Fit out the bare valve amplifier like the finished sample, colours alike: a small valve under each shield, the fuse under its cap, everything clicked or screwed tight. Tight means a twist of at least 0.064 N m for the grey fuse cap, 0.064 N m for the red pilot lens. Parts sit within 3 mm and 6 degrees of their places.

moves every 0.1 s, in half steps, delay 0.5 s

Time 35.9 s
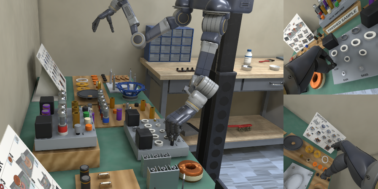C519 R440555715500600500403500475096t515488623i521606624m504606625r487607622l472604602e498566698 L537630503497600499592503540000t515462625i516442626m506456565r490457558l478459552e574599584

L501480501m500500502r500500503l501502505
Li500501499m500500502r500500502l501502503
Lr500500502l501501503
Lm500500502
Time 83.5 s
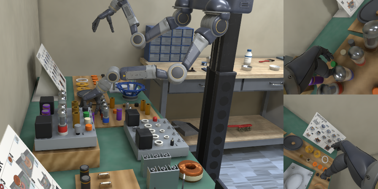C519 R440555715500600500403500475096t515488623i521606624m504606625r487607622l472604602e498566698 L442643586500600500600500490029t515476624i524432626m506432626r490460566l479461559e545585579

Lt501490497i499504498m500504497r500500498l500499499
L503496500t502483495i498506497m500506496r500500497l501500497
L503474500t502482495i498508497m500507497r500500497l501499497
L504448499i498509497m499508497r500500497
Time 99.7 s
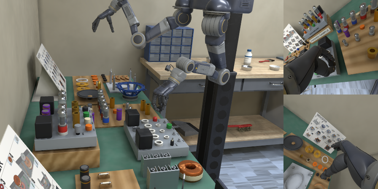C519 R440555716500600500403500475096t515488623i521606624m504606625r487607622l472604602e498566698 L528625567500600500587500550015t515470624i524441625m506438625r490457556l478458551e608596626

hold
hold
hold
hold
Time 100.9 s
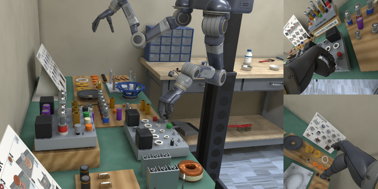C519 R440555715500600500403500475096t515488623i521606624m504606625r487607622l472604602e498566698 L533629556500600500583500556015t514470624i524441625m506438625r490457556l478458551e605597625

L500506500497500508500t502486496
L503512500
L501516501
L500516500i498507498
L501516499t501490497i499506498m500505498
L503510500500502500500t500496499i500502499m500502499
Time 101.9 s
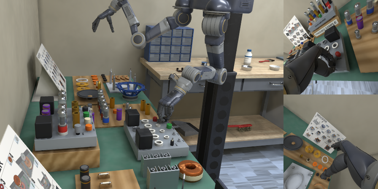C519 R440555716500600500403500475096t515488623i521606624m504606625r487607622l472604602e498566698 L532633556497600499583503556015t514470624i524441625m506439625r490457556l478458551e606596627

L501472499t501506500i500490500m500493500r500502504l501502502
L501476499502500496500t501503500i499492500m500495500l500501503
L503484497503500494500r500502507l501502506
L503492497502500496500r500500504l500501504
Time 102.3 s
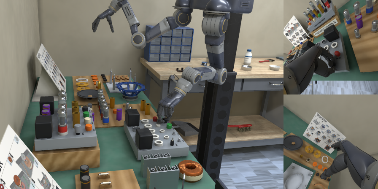C519 R440555716500600500403500475096t515488623i521606624m504606625r487607622l472604602e498566698 L533634556497600499583503556019t514472624i525439625m506437625r490457556l478458551e606596627

Lr500500504
Lr500500502l500500502
Lt500496500i500504500m501504500r500501503l501500503
Li500505500
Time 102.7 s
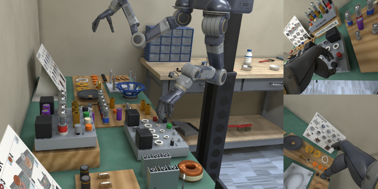C519 R440555716500600500403500475096t515488623i521606624m504606625r487607622l472604602e498566698 L533629556499600499583501556032t515477624i524431625m506430625r490459559l478459553e605597626

Lm500504500
Lt500497500i500505500m500504500
Lt500497500i500505500m500504500
Li500505500m500504500
Lt500497500i500505500m500505500
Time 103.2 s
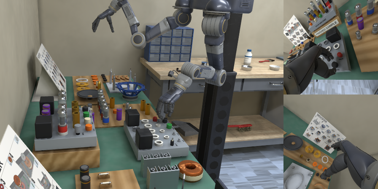C519 R440555715500600500403500475096t515488623i521606624m504606625r487607622l472604602e498566698 L533629555500600500583500556030t515476624i524431625m506431625r490459564l478461558e604597625

Lt500497500i500505500m500505500
Lt500497500i500505500m500505500
Lt500497500i500505500m500505500
Lt500497500i500505500m500505500
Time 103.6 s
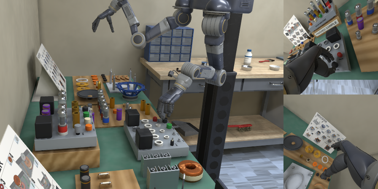C519 R440555715500600500403500475096t515488623i521606624m504606625r487607622l472604602e498566698 L533629555500600500583500556020t515472624i524437625m506436625r490460566l479461560e604597625

Lt500496500i500505500m500505500
Lt500496500m500504500
Lt500496500
Lt500496500
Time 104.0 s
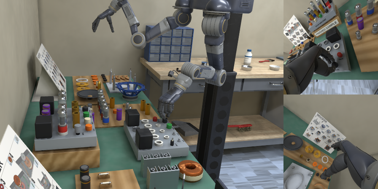C519 R440555715500600500403500475096t515488623i521606624m504606625r487607622l472604602e498566698 L533629555500600500583500556011t515468624i524443626m506442625r490460566l479461560e604597625

L503508500t500496500
L504516502t500496500
L506522503t500496500
L504532504t500493498i499503499m499504499l500500499
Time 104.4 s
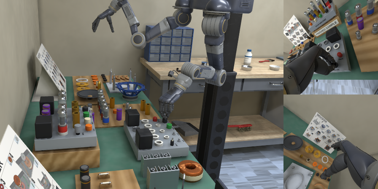C519 R440555715500600500403500475096t515488623i521606624m504606625r487607622l472604602e498566698 L533629555500600500583500556001t515464624i524449626m506448625r490460566l479461560e604597625

L506540503t501485494i498507497m499507497r500500497l500500497
L506546503t502478491i497510496m499510495
L504548502t503479491i497510495r500500497
L503544500r500500497l501499498
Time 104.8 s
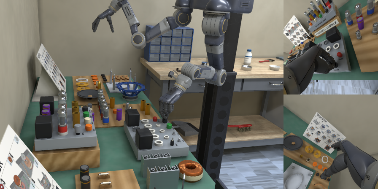C519 R440555716500600500403500475096t515488623i521606624m504606625r487607622l472604602e498566698 L533629555500600499583501556000t515461624i524450626m506449625r490460566l479461560e605597625

L503528497l501499498
L500508494t503481492r500500498l500500498
L499492496t502488495i499503498m500502497r499500500l501500500
L500478497t501502499i501492501m500491500r500500502l500500502
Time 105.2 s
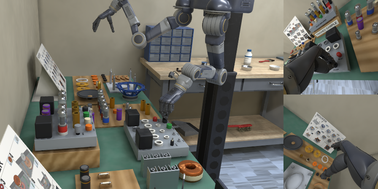C519 R440555716500600500403500475096t515488623i521606624m504606625r487607622l472604602e498566698 L533630556498600498582502557000t514459624i524450625m506452625r490460564l479460558e605597626

L503478500t500512501i501486501m501485501l500500502
Lt500514502i501487501m500487502r500500502
Li500491500r500500502l500500502
Lr500500502
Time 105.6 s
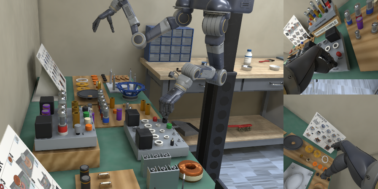C519 R440556716500600500403500475096t515488623i521606624m504606625r487607622l472604602e498566698 L533630556500600500583500556000t515458623i523452624m506452624r490460561l479460555e605597625

Lm500499500r500500502
Lr500500502l500501501
L501500499
L501500499
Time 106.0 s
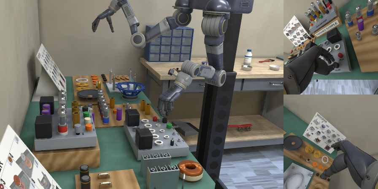C519 R440555715500600500403500475096t515488623i521606624m504606625r487607622l472604602e497566698 L533627555500600500583500556012t515466624i524439625m507439625r490460563l479460557e604598624

Ll501500501
hold
hold
L485488511500506500500
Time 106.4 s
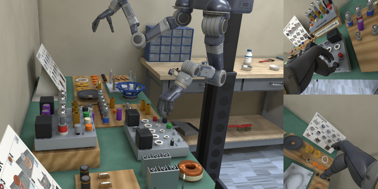C519 R440555715500600500403500475096t515488623i521606624m504606625r487607622l472604602e498566698 L533627555500600500583500556020t515471625i524436625m507436626r490460565l479460559e604598624

L466476522500512500500t500503500i500496501m500496500
L444476537500518500500t500511500i500489501m500489500
L424482550500524500500i500490500
L415488555500526500500
L414490557501528501500
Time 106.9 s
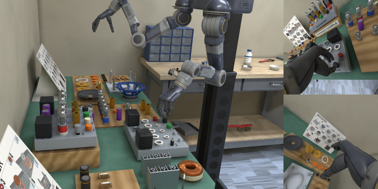C519 R440555715500600500403500475096t515488623i521606624m504606625r487607622l472604602e498566698 L532627555500600500583500556020t515471625i524436625m507436626r490460566l479461560e604598624

L414490557501528501500
L414492557501528501500
L414492557501528501500
L414492557500528500500
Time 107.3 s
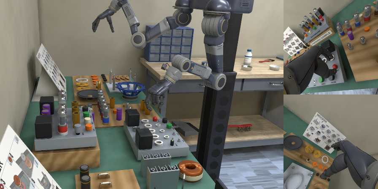C519 R440555716500600500403500475096t515488623i521606624m504606625r487607622l472604602e498566698 L518622565500600500591500542040t515481625i524426626m507426626r490460566l479461560e602600616

L414492557500526500500
L414492557500526503500
L415490555500528503500e424480452
L415490555501528501500
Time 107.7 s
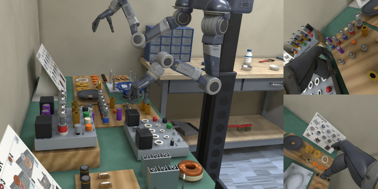C519 R440555715500600500403500475096t515488623i521606624m504606625r487607622l472604602e498566698 L498620577500600500598500522042t515482625i524425625m507425626r490460566l479461560e592603603

L420494551501526501500
L425496549501524501500
L437500541501520501500
L449504533503516503500
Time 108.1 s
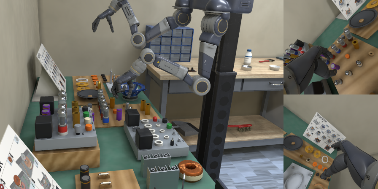C519 R440555715500600500403500475096t515488623i521606624m504606625r487607622l472604602e498566698 L478619590501600499600499501042t515482625i524425625m507425626r490460566l479461560e576601592

L462510526501514504500
L474514519500510503500
L487510509
hold
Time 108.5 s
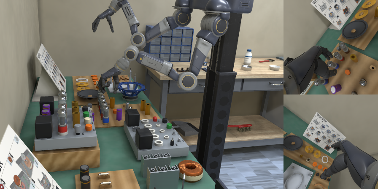C519 R440555715500600500403500475096t515488623i521606624m504606625r487607622l472604602e498566698 L461618601501600499598499482042t515482625i524425625m507425626r490460566l479461560e559595585

hold
hold
hold
hold
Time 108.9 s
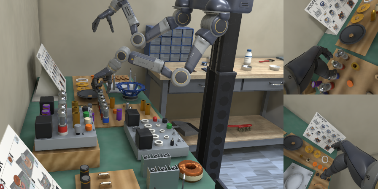C519 R440555716500600500403500475096t515488623i521606624m504606625r487607622l472604602e498566698 L453620607500600500596499473042t515482625i524425625m507425626r490460566l479461560e551591584

hold
L504498499
hold
hold
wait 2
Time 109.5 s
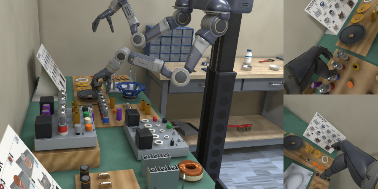C519 R440555716500600500403500475096t515488623i521606624m504606625r487607622l472604602e498566698 L452621607500600500596500473042t515482625i524425625m507425626r490460566l479461560e551590584

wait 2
L501508501
L501518501
L501526501
L501528499
L501530499
L501532499t500494500i500504500m500505500
L503530500t500493500i500505500m500506500
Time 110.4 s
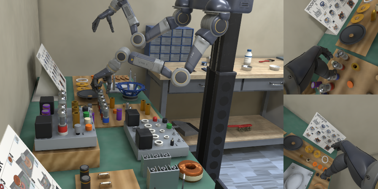C519 R440555716500600500403500475096t515488623i521606624m504606625r487607622l472604602e498566698 L452621607500600500596500473042t515482625i524425625m507425626r490460566l479461560e551591585

L503524500i500505500m500506500
L504512499t500494500i500505500m500506500
Lt500495500i500505500m500506500
L501498499t500495500i500505500m500503500
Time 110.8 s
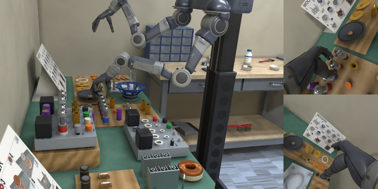C519 R440555716500600500403500475096t515488623i521606624m504606625r487607622l472604602e498566698 L452628607500600500596500473042t515482625i524425625m507425626r490460566l479461560e552592585

Lt500500499i500505500m500501499
Lt500492498i499503499m499505498
Lt502478493i499508497m499511495r500500497l500500498
L503496500t502472491i498510497m499513495
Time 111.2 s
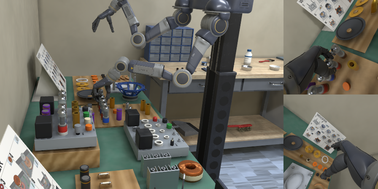C519 R440555716500600500403500475096t515488623i521606624m504606625r487607622l472604602e498566698 L452633607500600500596500473029t515475625i524431625m507432626r490460566l479461560e553592586

L503482500m500513495r500500497l500500497
L503464500t502475492i498511497r500500497l501500497
L501442499r500500497
L503424497r500500497l501499498
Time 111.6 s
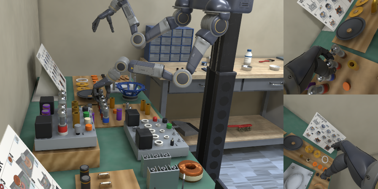C519 R440555716500600500403500475096t515488623i521606624m504606625r487607622l472604602e498566698 L452633607500600500596500473026t515475625i524435626m506433626r490460566l479461560e553592586

L510410491500504500500r500500497l500500498
L521406481500508500500t502472490i498513496m499515494l500500498
L541426462501514499500t502469488i498515495m499516493r500499497l500500498
L561450445501520499500t503466486i498516494m499518492l500499498
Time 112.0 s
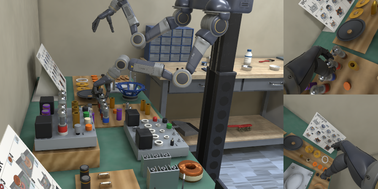C519 R440555716500600500403500475096t515488623i521606624m504606625r487607622l472604602e498566698 L452629607500600500596500473023t516472624i524434625m506434626r490460563l479461556e553592586

L573474434500524500500
L577490430500526500500t503467486r499499499l500499499e542512472
L578498429500528497500
L578500429500528497500
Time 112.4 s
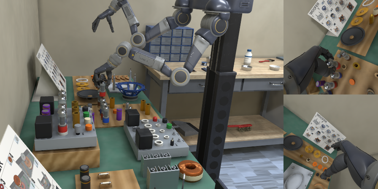C519 R440556716500600500403500475096t515488623i521606624m504606625r487607622l472604602e498566698 L454611605499600500596500470023t516472624i523434625m506434626r491460559l479460554e550589583

L578500429501526499500r500498499l500499499
L578500429500526500500
L578500429500528500500
L577498430501528499500
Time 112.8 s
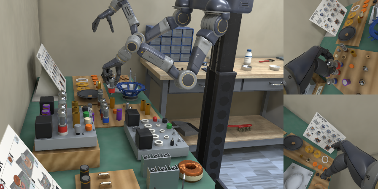C519 R440555715500600500403500475096t515488623i521606624m504606625r487607622l472604602e498566698 L469604591499600500589501455022t515472624i524435625m506434625r490459557l479459552e557592578

L575500431501526499500
L570506434499524499500
L558516445499520499500
L546526458501516499500e525498483
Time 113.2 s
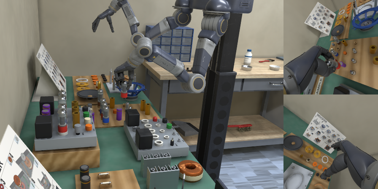C519 R440555715500600500403500475096t515488623i521606624m504606625r487607622l472604602e498566698 L486604576500600500578500438022t515471624i524434625m506434625r490457556l478458551e566594574

L534538472501512499500e530500486
L524546481500508500500e524504497
L515546489
L507540496499502499500
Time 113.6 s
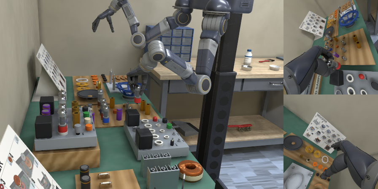C519 R440555715500600500403500475096t515488623i521606624m504606625r487607622l472604602e498566698 L502604560499600500565500424022t515471624i524434625m506434625r490457556l478458551e571594570

L503522500
hold
L501498501
hold
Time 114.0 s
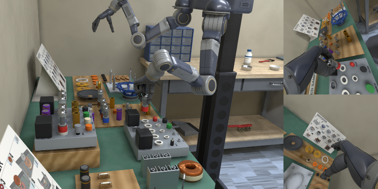C519 R440555715500600500403500475096t515488623i521606624m504606625r487607622l472604602e498566698 L509612553500600500557501418022t515471624i524434625m506434625r490457556l478458551e577594568

hold
hold
hold
L501498501
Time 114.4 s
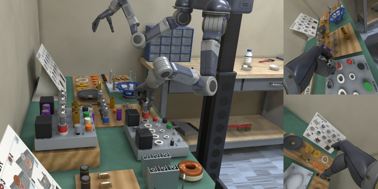C519 R440555715500600500403500475096t515488623i521606624m504606625r487607622l472604602e498566698 L510618553500600500556500417022t515471624i524434625m506434625r490457556l478458551e578595570

hold
hold
L501498501
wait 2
L503502503
L503506503
L503512503
L503520503
L503524503
L503524503
L503530503
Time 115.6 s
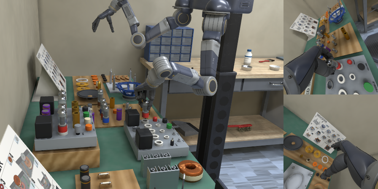C519 R440555715500600500403500475096t515488623i521606624m504606625r487607622l472604602e498566698 L510618553500600500556500417022t515471624i524434625m506434625r490457556l478458551e578595570

L504536502t502467487m500517494
L504530502t504466486i498515495m499517493
L504524504
L503512503
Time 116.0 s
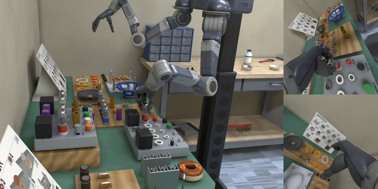C519 R440555715500600500403500475096t515488623i521606624m504606625r487607622l472604602e498566698 L510621553500600500556500417022t515471624i524435625m506434625r490457556l478458551e579596571

L501502501
L501502501
L501502501
hold
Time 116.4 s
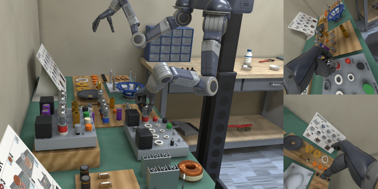C519 R440555716500600500403500475096t515488623i521606624m504606625r487607622l472604602e498566698 L510624553499600499556500417022t515472624i524436624m506435625r490457556l478458551e579596572

hold
L501500501500502500500t503474491i498511497m501513495
L501498501t501491498i499504499m500505499
Lt500501500i500499500m500499500
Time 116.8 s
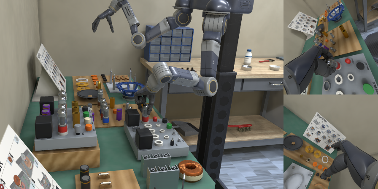C519 R440556715500600500403500475096t515488623i521606624m504606625r487607622l472604602e498566698 L510623553500600500556500417022t515472624i524436625m505435625r490457556l478458551e579596572

L501496501500498500500t500502500i500498500m499498500
L501476501t500502500i500497500m500497500
L501450501t500503500i500496500m500496500
L501422501t500507500i500494500m500494500r500502504l500502504
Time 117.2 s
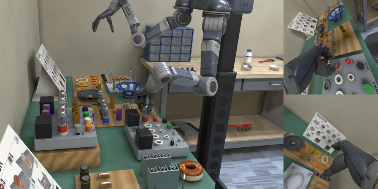C519 R440555715500600500403500475096t515488623i521606624m504606625r487607622l472604602e498566698 L510623553500600500556500417022t515472624i524435625m505435625r490457556l478458551e579596572

L494410505500498500500t500504500i500497500m501497500r500501504l500501503e491474454
L469426523500490500500t500501500r500503505l501502506e495470450
L443454541500482500500m501500500r500501505l500500503e482478471
L424480553501478501500i500499500r500501505l500500503
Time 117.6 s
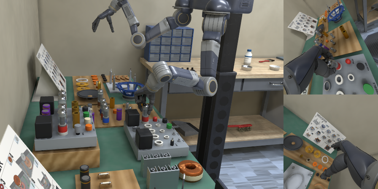C519 R440555715500600500403500475096t515488623i521606624m504606625r487607622l472604602e498566698 L510621553500600500556500417028t515475624i524433625m505432625r490457556l478458551e579596572

L418498558501476501500r500499503l500500502
L415506558500476500500r500500502
L415508558500476500500
L415508558501474501500r500500501l500500501
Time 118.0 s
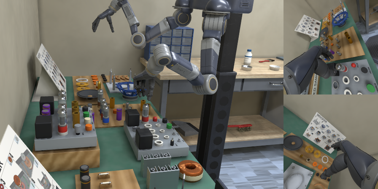C519 R440555715500600500403500475096t515488623i521606624m504606625r487607622l472604602e498566698 L507604555500600499559499419037t515480624i524428625m506428625r490459560l478460554e576591563

L415508558500474503500
L415508558499476501500
L415510558499476501500l501501501
L415512558500474503500
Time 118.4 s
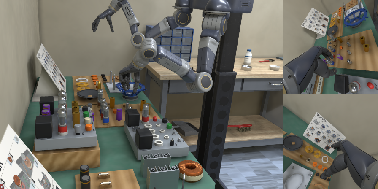C519 R440555715500600500403500475096t515488623i521606624m504606625r487607622l472604602e498566698 L489602567501600500572499430036t515479625i524428625m506428625r490459565l478460558e568589564

L418514556500476503500
L425522549499478501500
L434530544499480501500
L450538534500484503500
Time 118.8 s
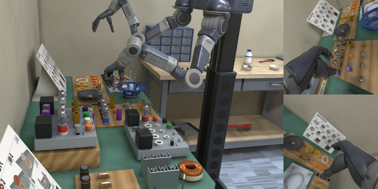C519 R440555715500600500403500475096t515488623i521606624m504606625r487607622l472604602e498566698 L469604580501600500584499445036t515479625i524428625m506428625r490459566l478460559e558587567

L463544525500488503500
L472550517499492501500
L480552513499494501500
L485556511500494500500
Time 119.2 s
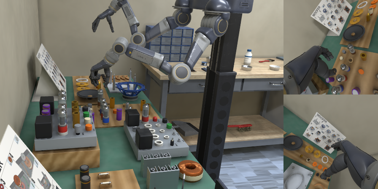C519 R440555715500600500403500475096t515488623i521606624m504606625r487607622l472604602e498566698 L451608593501600500592499461036t515479625i524427625m506428625r490459566l479461560e546582572

L491558508500496500500
L497558503
L501558501
L503552500
